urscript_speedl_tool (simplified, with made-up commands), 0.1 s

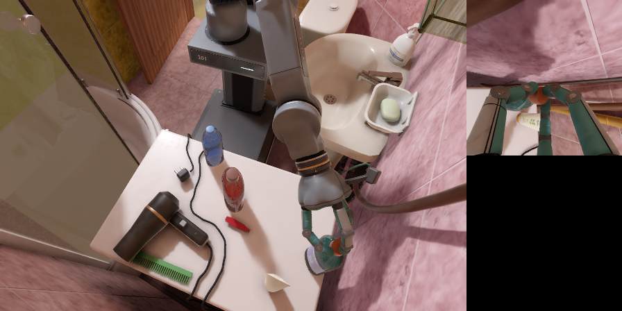R 192 532 93, 33 49 -81, -71 -44 -55, 16, tips 0 -20 145, 4 3 145, -19 13 146. Camera 741, -2 88 48, 100 2 0

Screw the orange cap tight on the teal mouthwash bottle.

speedl(in_tool([0.011, 0.010, -0.013, 0.00, 0.00, 0.00]), a=5)
rq_move(238)
set_thumb([0.000, -0.141, 0.114])
set_index([0.128, 0.091, 0.218])
set_middle([-0.161, 0.108, 0.190])
